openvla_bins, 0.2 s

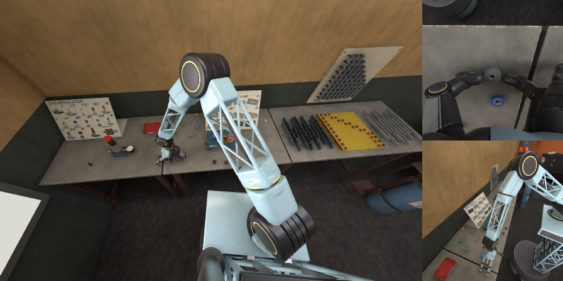R -254 135 1006, 0 56 83, -100 4 -3, 36, tips 0 -31 158, 30 125 157, 0 29 161, -30 121 160. Base. Camera 1770, 0 -56 -83

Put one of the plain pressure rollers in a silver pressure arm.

128 128 128 128 128 128 44 128 131 128 128 128 128 128 124 128 128 127 129 128 128 128
